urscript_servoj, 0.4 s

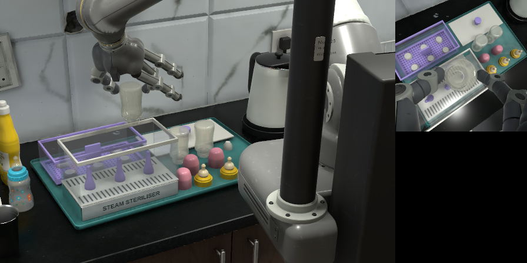R joints 6 53 67 105 119 -94 52, 602 284 286, 52 -26 -82, -36 -93 7, 51, tips 0 -39 176, 30 112 167, 0 35 178, -30 111 167. Torso joints 884. Base. Camera -810 524 874, 86 -25 -44, -27 -96 1
servoj([0.1016, 0.9271, 1.1718, 1.8268, 2.0747, -1.6460, 0.9148])
rq_move(170)
set_thumb([0.000, -0.039, 0.176])
set_index([0.030, 0.112, 0.167])
set_middle([0.000, 0.035, 0.178])
set_ring([-0.030, 0.111, 0.167])
set_torso([0.884])
set_base([0.000, 0.000, 0.0000])

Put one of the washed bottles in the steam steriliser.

servoj([0.0121, 0.9492, 1.1563, 1.8091, 2.0766, -1.6644, 0.9434])
rq_move(194)
set_thumb([0.000, -0.036, 0.175])
set_index([0.030, 0.111, 0.167])
set_middle([0.000, 0.030, 0.177])
set_base([0.000, 0.000, 0.0002])
